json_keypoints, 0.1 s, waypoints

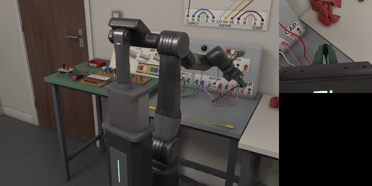R 588 -122 152, 56 -42 -71, -60 -80 0, 12. Base. Camera -795 -580 671, 71 59 -38, 63 -78 -2
{"arm": {"points": [521.0, -71.4, 237.6, 597.9, -109.3, 152.1, 578.5, -135.1, 152.1]}, "base": [0.0, 0.0, 0.000]}

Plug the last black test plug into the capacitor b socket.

{"arm": {"points": [529.9, -76.3, 244.9, 607.1, -112.8, 160.0, 596.3, -130.0, 160.0]}, "base": [-0.1, -0.1, 0.000]}
